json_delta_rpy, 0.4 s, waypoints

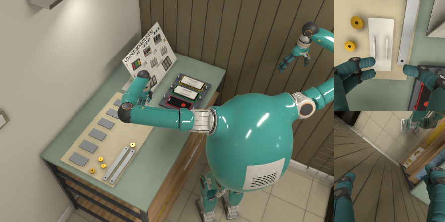R 267 -350 1153, 0 0 -100, 0 100 0, 126, tips 0 -75 146, 12 74 147, -12 74 147. L 416 419 874, -1 0 -100, 75 -66 -1, 45, tips 0 31 130, 12 -30 131, -12 -31 131. Base. Camera -711 571 2262, 60 -15 -79, -23 -97 0

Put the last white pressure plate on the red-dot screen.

{"right": {"position": {"x": 0.1, "y": -0.3, "z": 0.1}}, "left": {"position": {"x": -7.3, "y": 24.8, "z": -17.6}, "rotation": {"roll": 0.0, "pitch": 0.5, "yaw": 0.1}, "grip": 0.35, "thumb": {"thumb_x": 0.0, "thumb_y": 0.1, "thumb_z": 0.0}, "index": {"index_x": 0.0, "index_y": -0.4, "index_z": 0.3}, "middle": {"middle_x": 0.0, "middle_y": -0.4, "middle_z": 0.3}}}
